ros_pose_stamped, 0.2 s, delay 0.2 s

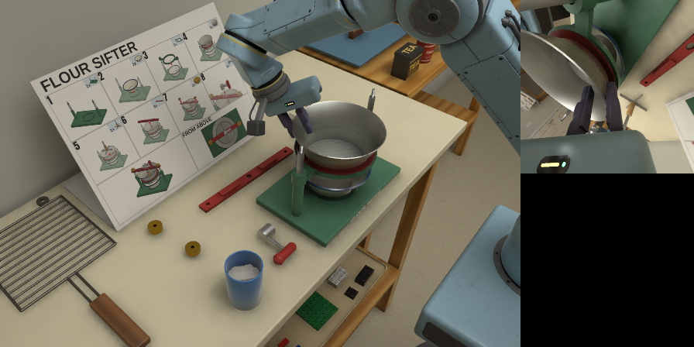R 521 129 962, -39 -25 -88, 76 45 -47, 20. Camera 101 701 1509, 49 -55 -68, -75 -66 0
pose: {position: {x: 0.5212, y: 0.1294, z: 0.9622}, orientation: {x: -0.481, y: -0.843, z: 0.214, w: 0.112}}
gripper: {position: 0.0200}

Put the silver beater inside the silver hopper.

pose: {position: {x: 0.5330, y: 0.1367, z: 0.9829}, orientation: {x: -0.481, y: -0.843, z: 0.214, w: 0.111}}
